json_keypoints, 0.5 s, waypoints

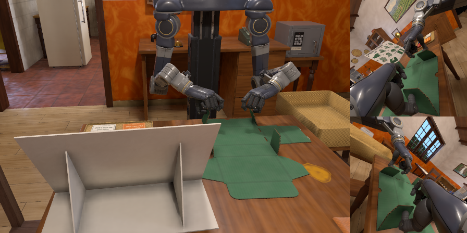R 398 -64 816, 21 33 -92, 48 79 39, 28, tips 19 18 106, 16 78 107, 6 43 74, -10 40 66, -22 39 60. L 404 89 814, 16 -36 -92, -39 83 -40, 27, tips 18 -19 106, 16 -78 107, 6 -44 74, -10 -40 66, -21 -39 60. Base. Camera 1436 -325 1304, -90 10 -43, 11 99 0
{"right": {"points": [373.0, -103.2, 926.7, 386.2, -82.5, 806.8, 409.1, -44.9, 825.3], "thumb": [18.5, 18.0, 106.1], "index": [16.2, 78.1, 107.3], "middle": [6.2, 43.4, 74.4], "ring": [-10.0, 39.9, 66.2], "little": [-21.5, 39.4, 59.5]}, "left": {"points": [384.9, 132.2, 924.5, 395.1, 108.5, 805.0, 413.4, 69.2, 823.6], "thumb": [18.0, -18.5, 105.9], "index": [16.0, -77.7, 107.3], "middle": [6.2, -43.7, 74.1], "ring": [-9.9, -39.9, 66.0], "little": [-21.3, -38.9, 59.7]}, "base": [0.0, 0.0, 0.000]}

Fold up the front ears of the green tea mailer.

{"right": {"points": [365.2, -82.1, 907.8, 387.3, -56.1, 790.0, 417.2, -22.3, 814.1], "thumb": [17.1, 13.9, 106.6], "index": [16.0, 77.4, 107.4], "middle": [6.2, 43.5, 74.0], "ring": [-10.1, 40.0, 65.6], "little": [-20.7, 39.4, 59.1]}, "left": {"points": [376.2, 110.7, 908.8, 395.7, 82.8, 790.9, 421.7, 45.6, 815.2], "thumb": [16.8, -13.6, 107.0], "index": [16.0, -77.1, 107.6], "middle": [6.2, -43.2, 73.4], "ring": [-10.0, -40.0, 65.6], "little": [-21.0, -38.9, 59.8]}, "base": [-0.1, 0.1, 0.000]}
